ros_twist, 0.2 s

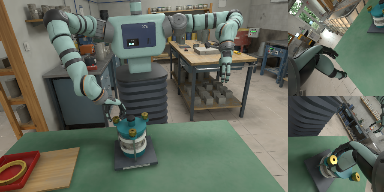R 431 -172 178, 0 -1 -100, -35 94 -1, 33, tips 12 16 105, 20 61 106, 5 61 106. L 423 312 301, 0 0 -100, -94 33 0, 56, tips 13 -5 105, 21 -73 106, 6 -73 105. Base. Camera 1098 -128 574, -90 11 -42, 16 99 -7

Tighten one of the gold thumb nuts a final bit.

right_twist: {linear: {x: 0.001, y: 0.000, z: -0.016}, angular: {x: 0.00, y: 0.00, z: 0.00}}
right_gripper: {position: 0.019}
right_thumb: {thumb_x: 0.000, thumb_y: 0.029, thumb_z: 0.000}
right_index: {index_x: 0.000, index_y: -0.012, index_z: 0.000}
right_middle: {middle_x: 0.000, middle_y: -0.007, middle_z: 0.000}
left_twist: {linear: {x: 0.000, y: 0.000, z: 0.000}, angular: {x: 0.00, y: 0.00, z: 0.00}}
left_gripper: {position: 0.056}
left_thumb: {thumb_x: 0.000, thumb_y: 0.000, thumb_z: 0.000}
left_index: {index_x: 0.000, index_y: 0.000, index_z: 0.000}
left_middle: {middle_x: 0.000, middle_y: 0.000, middle_z: 0.000}
cmd_vel: {linear: {x: 0.000, y: 0.000}, angular: {z: 0.00}}
